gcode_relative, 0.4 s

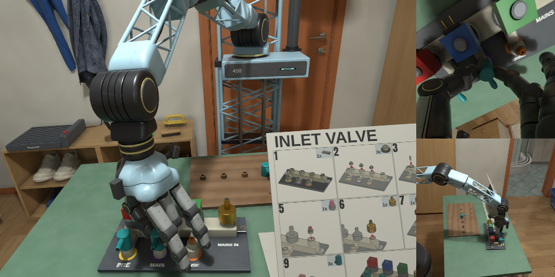R 927 -224 66, 3 5 -100, 49 87 6, 19, tips 0 -22 175, 30 95 177, 0 20 177, -30 94 177. Base. Camera 1335 -63 458, -90 -10 -42, -9 99 -6

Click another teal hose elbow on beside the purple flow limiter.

G91 G1 X-0.3 Y0.2 Z-10.9 A0.0 B0.0 C0.0 S3.9
